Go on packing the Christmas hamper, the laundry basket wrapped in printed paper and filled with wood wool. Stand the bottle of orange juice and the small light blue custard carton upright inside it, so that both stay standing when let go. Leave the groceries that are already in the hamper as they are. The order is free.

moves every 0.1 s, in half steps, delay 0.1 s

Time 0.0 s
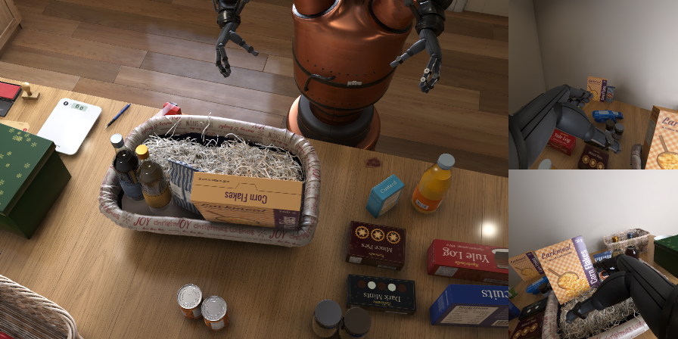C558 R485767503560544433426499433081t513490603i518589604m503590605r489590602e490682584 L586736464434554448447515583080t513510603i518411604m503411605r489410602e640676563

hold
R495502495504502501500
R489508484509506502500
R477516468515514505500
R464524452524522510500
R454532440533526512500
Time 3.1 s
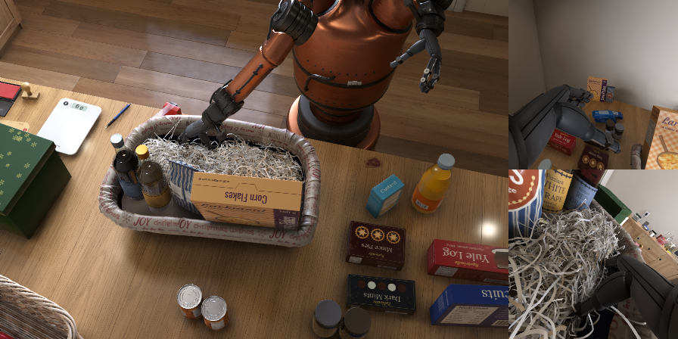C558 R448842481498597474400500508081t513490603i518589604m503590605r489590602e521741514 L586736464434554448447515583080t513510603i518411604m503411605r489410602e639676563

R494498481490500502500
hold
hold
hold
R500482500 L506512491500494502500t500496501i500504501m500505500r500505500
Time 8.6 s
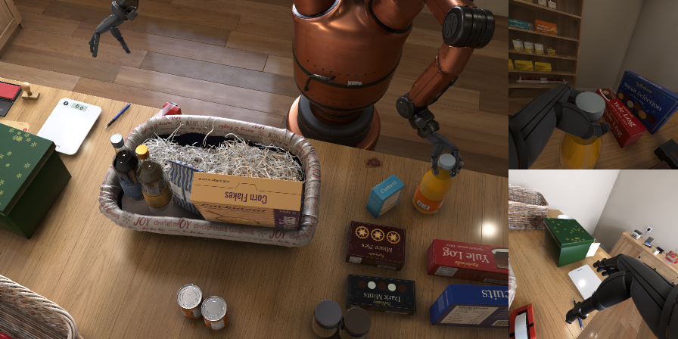C558 R385789537504591458401500489081t513490603i518589604m503590605r489590602e463706594 L629823450489550414401500513028t512481605i517445606m504435605r490428602e625730495

Lt500495500i500500499
Lt500494499i500504499m500502500
Lt501483495i500510497m501505499r500503500
Lt503474490i499517494m501509498r500505500
Lt503473489i499516494m500510498
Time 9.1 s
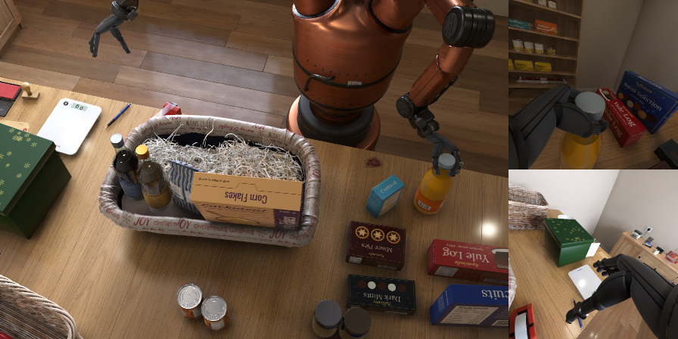C558 R385789537504591458401500489081t513490603i518589604m503590605r489590602e463706594 L629823450489550414401500513022t513477604i518449605m504435605r490428602e625730495

Lt502474490r500506500
hold
Lt502476490
Lm500509497
hold
L500498502
L500486502498500500500
L500470500496500501500
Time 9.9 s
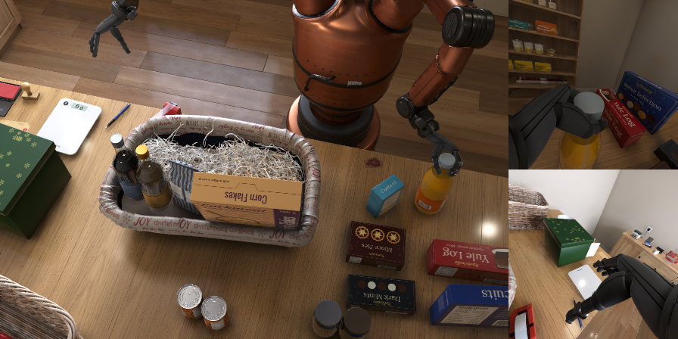C558 R385789537504591458401500489081t513490603i518589604m503590605r489590602e463706594 L629823451489550414401500513018t513475603i517451604m504437605r490429602e625729496

L500446500494500501500t501478492i500510497r500506499
L500424502494500499500t502480493m500503499r500507499
L501400504494500499500
L500388502494500501500
L500386502496498501500
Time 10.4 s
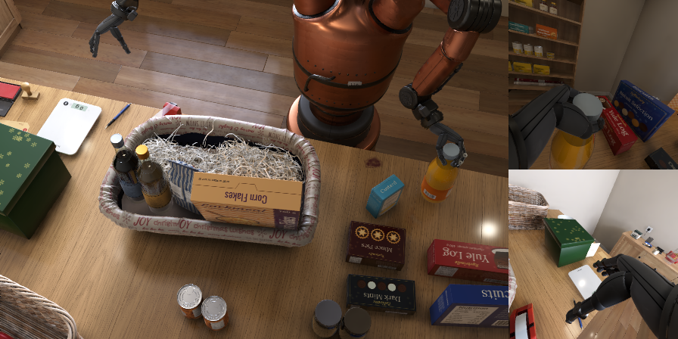C558 R385789537504591458401500489081t513490603i518589604m503590605r489590602e463706594 L629806450488545411401500513012t511472602i517452603m504442603r490432602e628712503

L498386502496498499500
L490386502496500499500
L480390500496502501500
L459400498496506501500t505481493i500511496r500507499
L438412498496512499500
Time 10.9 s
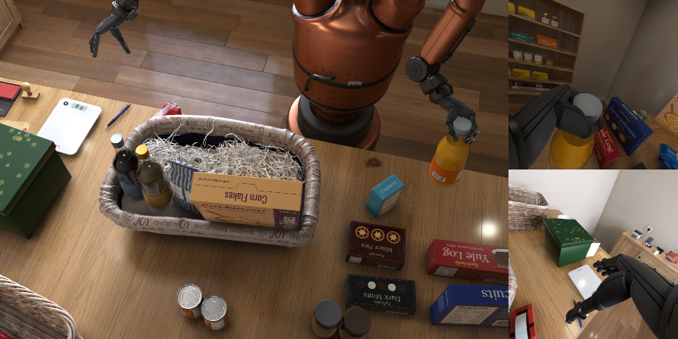C558 R386789537504591458401500489081t513490603i518589604m503590605r489590602e463706594 L626777450487540409401499514012t511472602i517452604m504442603r490432602e629692520

L418436498498520498500
L404456496500528500500
L397476494502530500500
L397486494500528500500
L395494494500526500500
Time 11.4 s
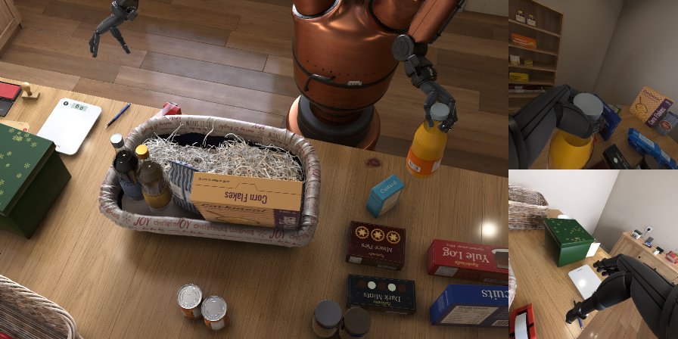C558 R385789537504591458401500489081t513490603i518589604m503590605r489590602e463706594 L601765449468539414406500535011t512472602i518452603m504443603r490432602e624688524

L395494494502524498500
L393494494502526498500
L395494496500526500500t504482494i499510497
L395494496500526500500
L395494496502526500500
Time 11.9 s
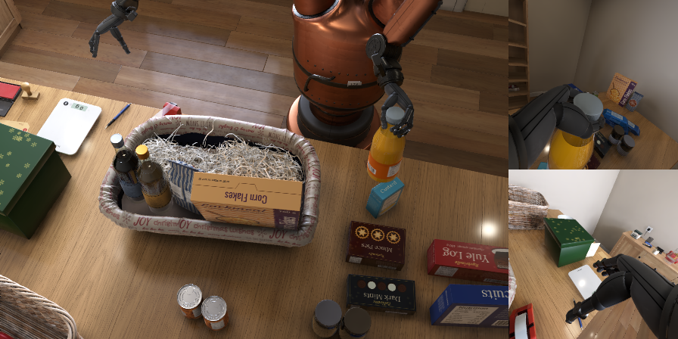C558 R385789537504591458401500489081t513490603i518589604m503590605r489590602e463706594 L572765447449538423417500555011t512472602i518452604m504443603r490432602e614691519

L396494498502526500500
L396494502500526498500
L396494508500526498500
L396494512502526498500
L397494516502526500500
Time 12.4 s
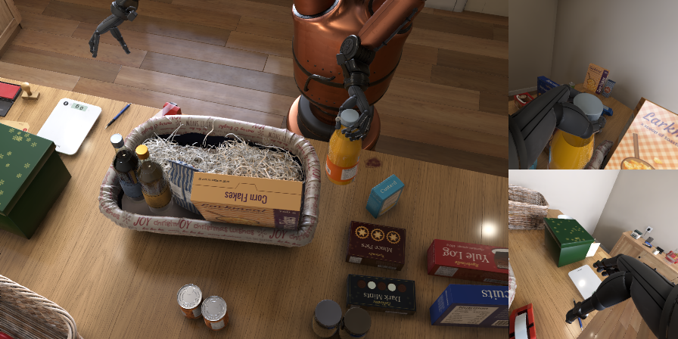C558 R385789537504591458401500489081t513490603i518589604m503590605r489590602e463706594 L543765447432539438432500574012t512472602i518452604m504443603r490433602e604695516

L398494522500526500500
L399494526500526500500
L400494530500526498500
L401496536500526498500
L402496540500526498500
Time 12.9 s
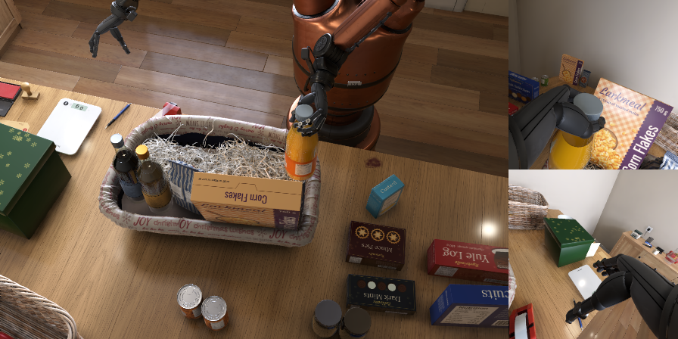C558 R385789537504591458401500489081t513490603i518589604m503590605r489590602e463706594 L515765453419539455452500588012t512472602i518452604m504443603r490433602e593700514

L404494541500526500500
L404494541500526500500
L404494541500526498500
L404496539502526498500
L404494539500524498500
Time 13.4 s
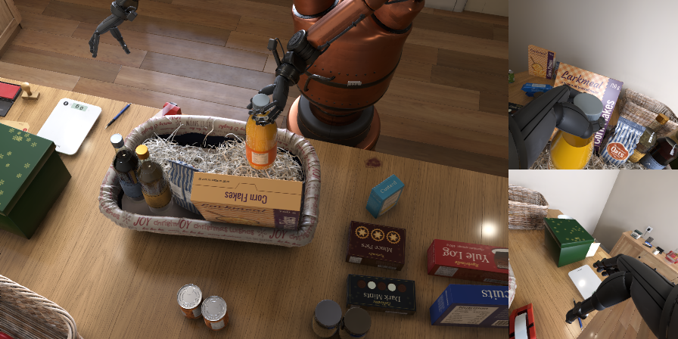C558 R385790537505591458401500489081t513490603i518589604m503590605r489590602e463706594 L488765464411539476474500597012t512472602i518452604m504443603r490433602e581706515

L404496541500524498500
L404496539500526500500
L404498539500526500500t505482494r500507498
L403502537500526498500
L403506537500526498500
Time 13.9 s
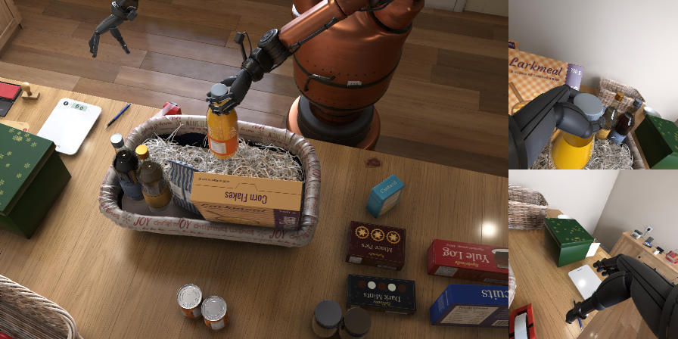C558 R385790537505591458401500489081t513490603i518589604m503590605r489590602e463706594 L460766475408539498497500600012t513472602i518452604m504443603r490433601e567716517

L405508537500524500500
L409510534500524500500t503483494
L422510529498520500500
L437508522498516500500
L458504514500512498500
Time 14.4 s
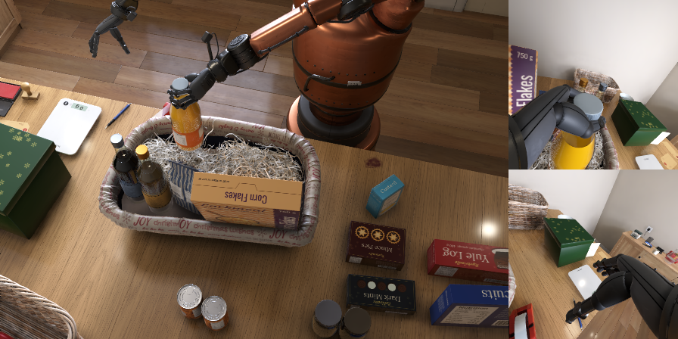C558 R385790537505591458401500489081t513490603i518589604m503590605r489590602e463706594 L436771485409538517518500598011t514472602i518452604m504443603r489434601e551733524

L474498511500508498500
L489492506t502483495r501506499
hold
hold
L506492499498500498500
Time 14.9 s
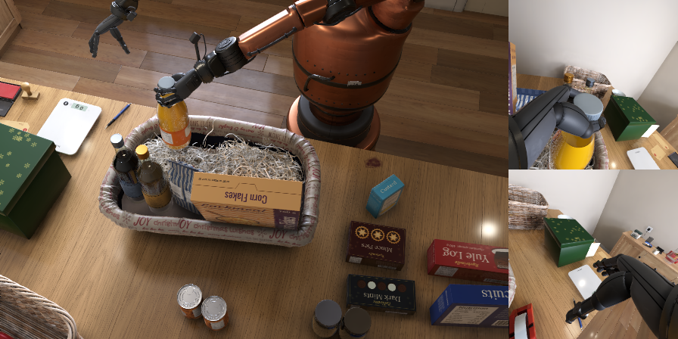C558 R385790537505591458401500489081t513490603i518589604m503590605r489590602e463706594 L430772487410539522523499597012t512472602i518452604m504443603r490433601e547737529

hold
L505494503
L507506503500500498500
L511518502
L515532503501500496500
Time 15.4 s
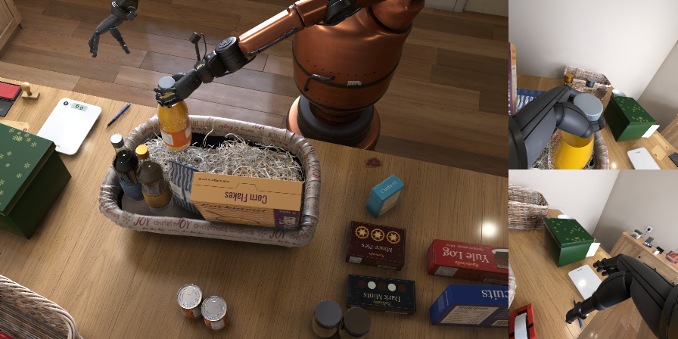C558 R385790537505591458401500489081t513490603i518589604m503590605r489590602e463706594 L430773487411539522524500597012t512472602i518452604m504443603r490434601e548738527

L515542503
L511548504502500498500
L507548503t505483495
L504536501
L505526503
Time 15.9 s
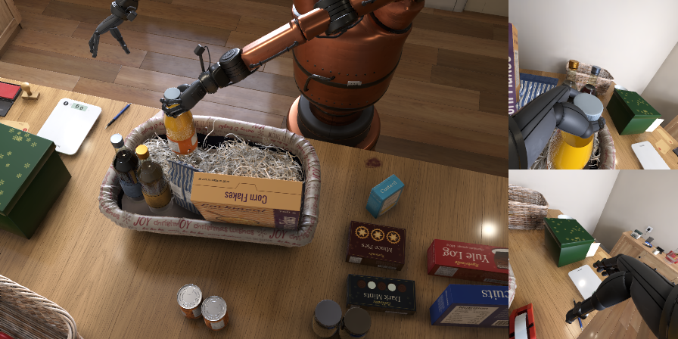C558 R385790537505591458401500489081t513490603i518589604m503590605r489590602e463706594 L432786487411540522523498597012t513472602i518452604m504443603r490434601e549746524

L504516501
L504514501
L504510501
L505510503
L505504503
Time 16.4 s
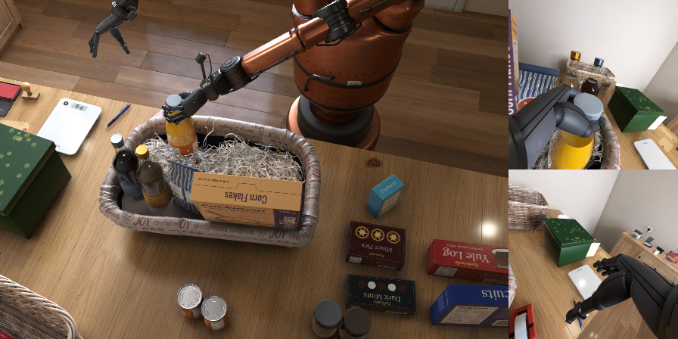C558 R385790537505591458401500489081t513490603i518589604m503590605r489590602e463706594 L432792487411540522523498597012t513472603i518452604m504443603r490434601e549750524

L504498501
hold
hold
L502504502500500500500t502487496i499507497r500504499
L502506502t500496499i500503499r500502500
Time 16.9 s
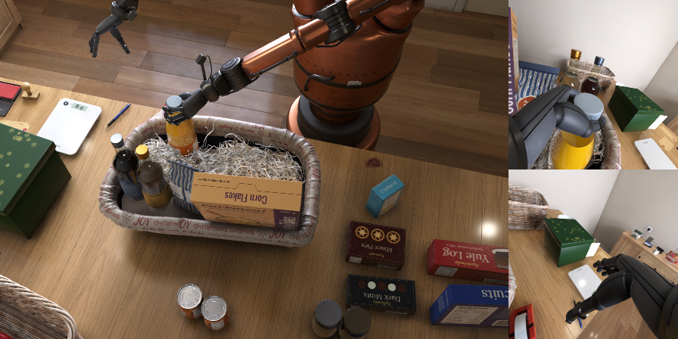C558 R385790537505591458401500489081t513490603i518589604m503590605r489590602e463706594 L432792487411539522523498597012t514472603i518452604m504443603r491434601e549751524

L504508501t500501500i500499500m500499500r500499500
L505512503t499503500i501497500m500497500r500497500
L505514503t499504500i500495500m500494500r500495500
L505516503t498519501i500477501m500485502r500487500
L508512500t499533501i500464501m500471501r499479500
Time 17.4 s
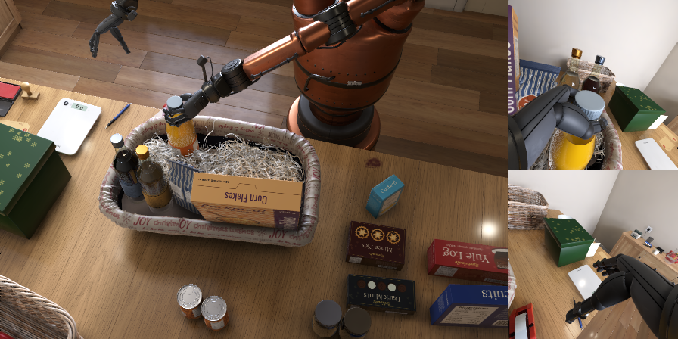C558 R385790537505591458401500489081t513490603i518589604m503590605r489590602e463706594 L433794487411540522523498597029t513480603i518442605m504435604r491426601e549752523

L512506500t500524501i499465497m500469499r499480499
L518500497t500514500i499485498m500485500r499493500
L522498496i499500500m500501500r499500501
L526494495i500505502r500505501
L529488494r500505500
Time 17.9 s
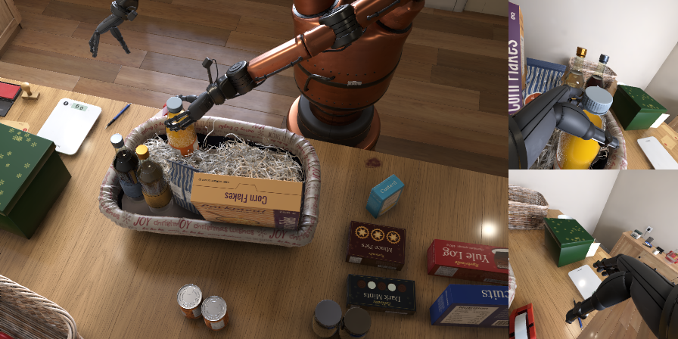C558 R385789537505591458401500489081t513490603i518589604m503590605r489590602e463706594 L438795486411540522523498597079t513506605i517414605m504414605r489411602e554749518

L535472493
L545460491r500501500
L565462487501496496500
L586476483502490491500
L606494477502486487500e571436466
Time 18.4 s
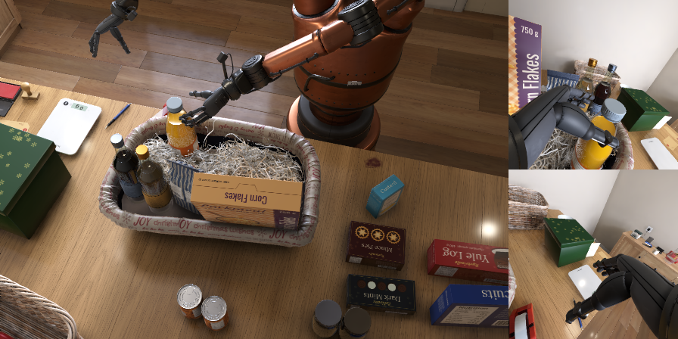C558 R385789537505591458401500489081t513490603i518589604m503590605r489590602e463706594 L453787483411542519520497598078t513506605i517415605m504415605r490415602e567734509

L619508475501482485500
L625514474503480483500
L626514475503480483500
L626514476503482483500
L623514474503482483500
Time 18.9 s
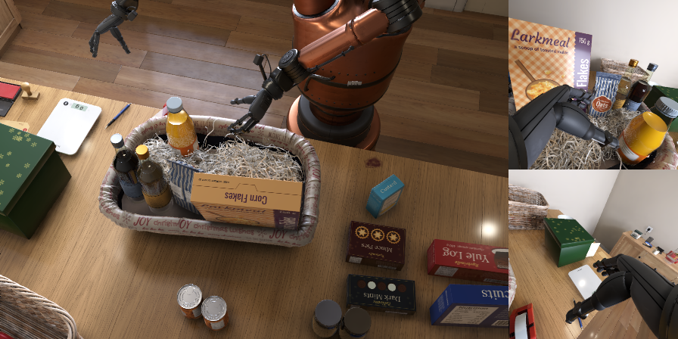C558 R385789537505591458401500489081t513490603i518589604m503590605r489590602e463706594 L486790476416554505502494600078t513506605i517415605m504415605r490415602e586719504

L623516474503480485500
L623518474503480485500
L623518474503480483500
L623520474503480483500
L623522474503480483500
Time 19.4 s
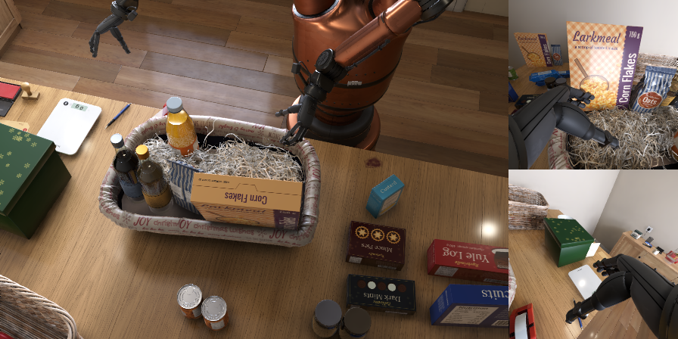C558 R385789537505591458401500489081t513490603i518589604m503590605r489590602e463706594 L519796468425566492482492598078t513506605i517415605m504415605r490415602e601710505

L623524474503482483500
L621524474503482483500
L621526474503480483500
L621526474503480485500
L621528474503480485500
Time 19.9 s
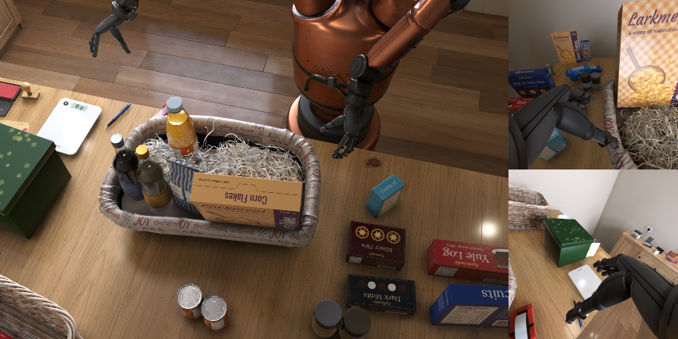C558 R385789537505591458401500489081t513490603i518589604m503590605r489590602e463706594 L553803461438576481464494593078t513506605i517415605m504415605r490415602e614705506

L619528475503480483500e545502501
L619530475503480483500e541506500
L615538473503480483500
L606550477503480483500
L584564482502484487500
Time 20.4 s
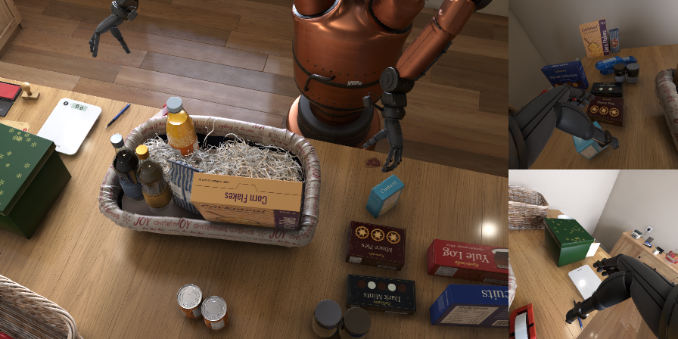C558 R385789537505591458401500489081t513490603i518589604m503590605r489590602e463706594 L584813454455585473447498584078t513506605i517415605m504415605r490415602e624708505

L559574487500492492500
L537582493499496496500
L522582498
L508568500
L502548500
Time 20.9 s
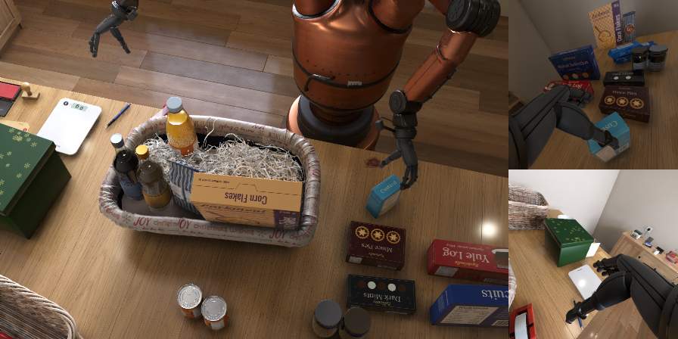C558 R385789537504591458401500489081t513490603i518589604m503590605r489590602e463706594 L594834452459587472443500582078t513506605i517415605m504415605r490415602e626725497

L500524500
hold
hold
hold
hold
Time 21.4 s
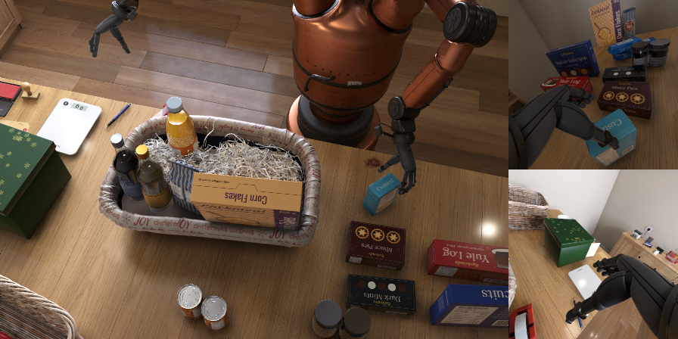C558 R385789537504591458401500489081t513490603i518589604m503590605r489590602e463706594 L594837452459587471443500582078t513506605i517415605m504415605r490415602e626728496

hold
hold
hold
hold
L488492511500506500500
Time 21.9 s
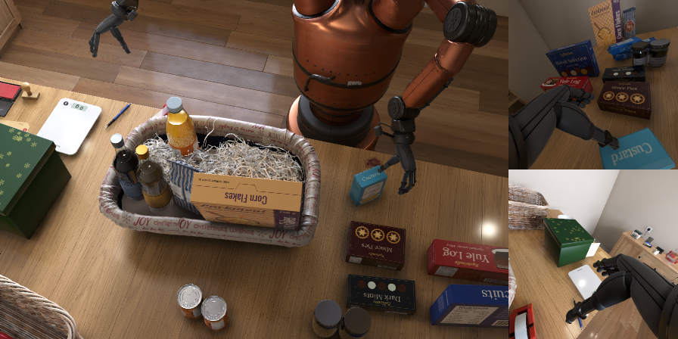C558 R385789537504591458401500489081t513490603i518589604m503590605r489590602e463706594 L594837452459587471443500582078t513506605i517415605m504415605r490415602e626728496

L476486521500512500500
L459488532500518500500
L451498540500524500500
L456508537500522500500
L472512526500514500500
